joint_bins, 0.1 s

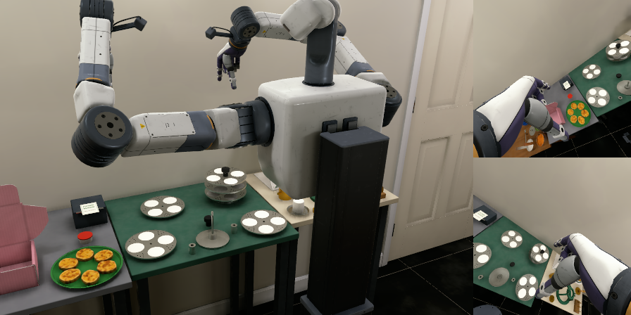R joints 116 7 -78 101 -99 103 -87, 444 83 584, 0 0 -100, 100 0 0, 72, tips 15 -12 123, 15 106 124, 6 44 74, -10 40 66, -21 39 60. L joints 71 110 -26 112 109 -92 12, 321 483 634, 0 0 -100, -100 0 0, 72, tips 15 12 123, 15 -106 124, 6 -44 74, -10 -40 66, -21 -39 60. Torso joints 891. Base. Camera -887 653 937, 84 -38 -39, -41 -91 1

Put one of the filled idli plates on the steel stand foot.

128 129 128 128 128 128 128 190 128 128 128 128 128 128 128 128 128 128 128 128 128 128 128 127 127 129 128 128 128 129 190 128 128 128 128 128 128 128 128 128 128 128 128 128 128 128 128 128 149 128
